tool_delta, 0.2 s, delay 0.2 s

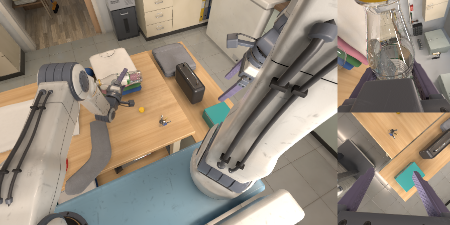R 178 406 364, -26 94 20, 37 -9 93, 80. L -215 615 620, 18 11 98, 18 -98 8, 59. Camera 1661, 0 83 55, 100 0 0

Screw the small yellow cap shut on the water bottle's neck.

R537503563523511409500 L508501492521499533497
